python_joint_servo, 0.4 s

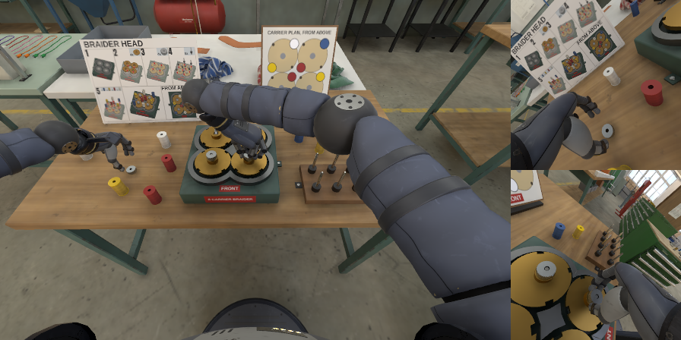R joints 88 -11 -100 53 79 -116 156, 551 20 112, 1 -1 -100, -6 -100 1, 19, tips 9 29 124, 24 59 124, 6 67 125, -10 42 57, -21 42 52. L joints 86 72 -104 96 62 -41 41, 570 419 61, 0 0 -100, -100 -4 0, 50, tips 15 -14 124, 24 -79 126, 6 -79 125, -10 -40 66, -21 -39 59. Torso joints 685. Base. Head 0 52. Camera 126 0 570, 62 0 -78, 0 -100 0
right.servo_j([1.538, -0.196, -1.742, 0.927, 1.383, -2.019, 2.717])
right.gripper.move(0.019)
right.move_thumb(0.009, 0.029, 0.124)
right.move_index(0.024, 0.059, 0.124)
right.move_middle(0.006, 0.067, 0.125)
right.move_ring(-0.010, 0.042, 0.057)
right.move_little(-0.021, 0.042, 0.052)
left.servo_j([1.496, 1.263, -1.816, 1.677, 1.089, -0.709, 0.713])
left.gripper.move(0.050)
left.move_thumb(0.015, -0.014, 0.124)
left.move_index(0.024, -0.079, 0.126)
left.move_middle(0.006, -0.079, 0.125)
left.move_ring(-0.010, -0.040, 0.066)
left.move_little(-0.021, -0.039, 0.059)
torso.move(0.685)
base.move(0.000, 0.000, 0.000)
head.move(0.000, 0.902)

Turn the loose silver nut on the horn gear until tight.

right.servo_j([1.560, -0.251, -1.820, 0.770, 1.570, -2.018, 2.864])
right.gripper.move(0.003)
right.move_thumb(0.026, 0.069, 0.104)
right.move_index(0.021, 0.046, 0.118)
right.move_middle(0.005, 0.042, 0.113)
right.move_ring(-0.010, 0.043, 0.056)
left.servo_j([1.501, 1.266, -1.814, 1.682, 1.090, -0.714, 0.711])
left.move_index(0.023, -0.080, 0.126)
left.move_middle(0.006, -0.080, 0.125)
left.move_little(-0.021, -0.039, 0.060)
torso.move(0.684)
